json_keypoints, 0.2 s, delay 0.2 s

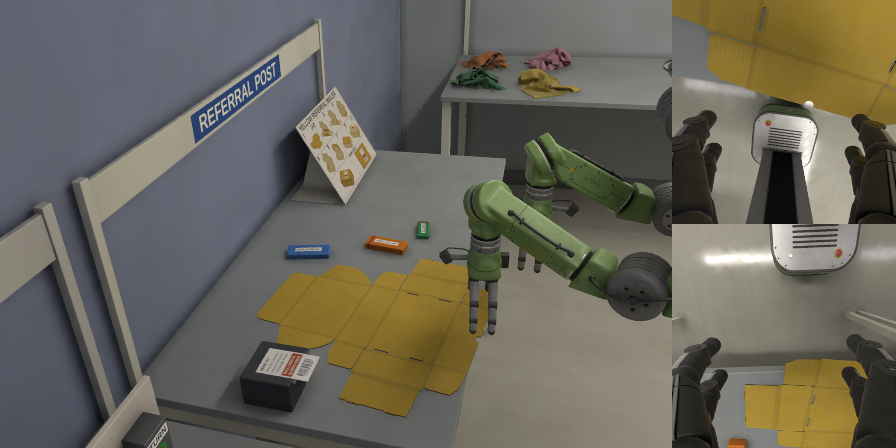R 361 -180 934, 3 1 -100, 1 100 1, 123, tips 18 -70 147, 18 69 147, -18 69 147, -18 -69 147. L 455 66 933, 0 0 -100, 12 -99 0, 126, tips 18 74 147, 18 -74 147, -18 -74 147, -18 74 147. Base. Camera 394 1183 1763, 28 -83 -49, -96 -29 -6
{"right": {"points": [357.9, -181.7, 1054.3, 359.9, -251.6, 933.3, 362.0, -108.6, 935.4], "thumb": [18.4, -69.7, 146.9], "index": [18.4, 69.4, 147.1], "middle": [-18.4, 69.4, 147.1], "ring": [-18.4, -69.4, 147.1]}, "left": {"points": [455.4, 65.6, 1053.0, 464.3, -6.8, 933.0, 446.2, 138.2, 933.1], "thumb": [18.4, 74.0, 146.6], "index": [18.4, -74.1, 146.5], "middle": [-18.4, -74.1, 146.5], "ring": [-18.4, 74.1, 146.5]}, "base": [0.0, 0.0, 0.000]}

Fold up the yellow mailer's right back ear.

{"right": {"points": [450.8, -179.8, 1037.8, 459.1, -228.5, 914.8, 465.8, -116.5, 922.4], "thumb": [18.4, -56.6, 146.9], "index": [18.4, 50.2, 147.1], "middle": [-18.4, 50.2, 147.1], "ring": [-18.4, -50.2, 147.1]}, "left": {"points": [476.6, 58.5, 1040.9, 524.1, 3.7, 920.6, 427.8, 113.6, 921.3]}}
